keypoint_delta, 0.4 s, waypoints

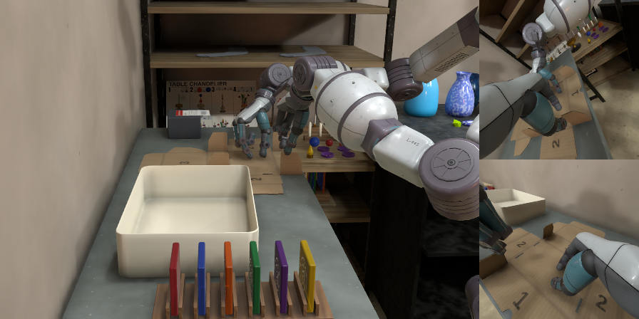R 50 481 1513, 17 91 -39, -92 1 -39, 9, tips 23 37 153, 23 78 155, 8 54 93. L 126 418 1383, -18 98 2, 28 7 -96, 10, tips 21 -37 153, 23 -79 155, 8 -55 93. Base. Camera 504, 0 32 95, 100 -1 0

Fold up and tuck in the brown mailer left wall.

R501515499492501497508501504t500514497i502489497m500500493 L497526503499499506503500493t500495500i500502500m500500500 B500500500
